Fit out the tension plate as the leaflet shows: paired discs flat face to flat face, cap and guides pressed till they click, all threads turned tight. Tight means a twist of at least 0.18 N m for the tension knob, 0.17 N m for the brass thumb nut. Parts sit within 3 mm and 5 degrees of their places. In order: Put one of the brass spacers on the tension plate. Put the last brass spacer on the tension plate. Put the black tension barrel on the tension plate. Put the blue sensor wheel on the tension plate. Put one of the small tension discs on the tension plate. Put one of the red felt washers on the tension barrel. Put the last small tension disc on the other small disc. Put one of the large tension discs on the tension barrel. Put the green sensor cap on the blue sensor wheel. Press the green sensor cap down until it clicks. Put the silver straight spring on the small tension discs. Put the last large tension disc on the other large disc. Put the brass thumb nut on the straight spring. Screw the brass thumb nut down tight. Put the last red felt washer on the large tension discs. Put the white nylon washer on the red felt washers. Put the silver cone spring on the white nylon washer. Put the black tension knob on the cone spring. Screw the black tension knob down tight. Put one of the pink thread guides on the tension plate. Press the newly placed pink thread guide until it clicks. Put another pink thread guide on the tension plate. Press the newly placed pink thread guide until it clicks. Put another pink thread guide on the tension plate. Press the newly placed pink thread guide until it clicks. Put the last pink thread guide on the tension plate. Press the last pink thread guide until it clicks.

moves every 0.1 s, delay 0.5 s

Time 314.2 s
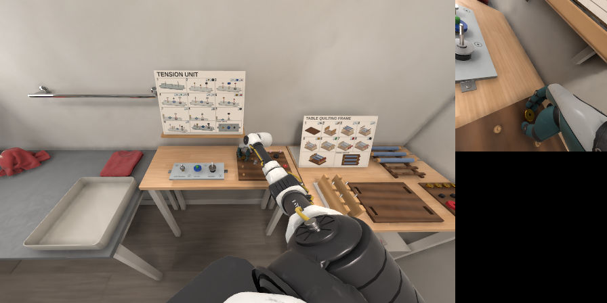C542 R524664415500600500440500580029t515524624i524567625m506569625r490540566l479539560e548608317 E463541

Rm500498500
Rt501508498i499495498m500499499r500500499
Rt501514497i499492498m500497498r500500497l501501498
hold
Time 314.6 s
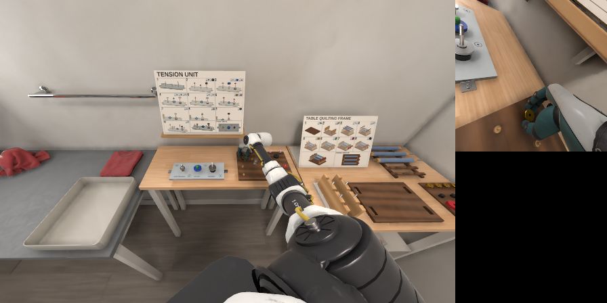C542 R524664415500600500440500580020t515527625i524561626m506563625r490540566l479539560e548608317 E463541

Rr500500497l501501497
R500497499r500500497
R504491499r500500497l500500498
R508484498t501511497r500500497l500500498
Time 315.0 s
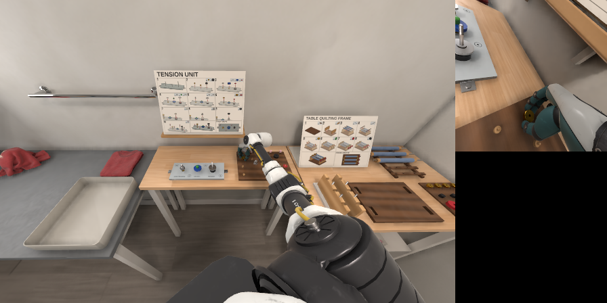C542 R524664415500600500440500580019t515527624i524560625m506562625r490540566l479539560e548608317 E463541

R510482490500503500500
R507485479500506500500m500496498r500501497l500501498
R495486468500506500500i498492498m500495498l500501498
R480485462t502513497r500501498l500501498
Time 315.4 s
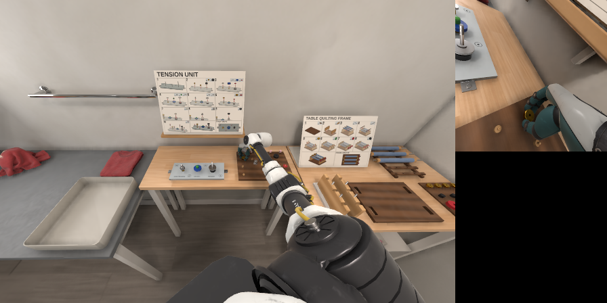C542 R525664415500600500440500580018t515528624i525559626m506562625r490540562l479540556e549608317 E463541

R466485464t502515496i498491497m500494498r499501498l500501498
R456486470500498500500
R452486477500495500500r500501499
R450486481499494500500r500502499
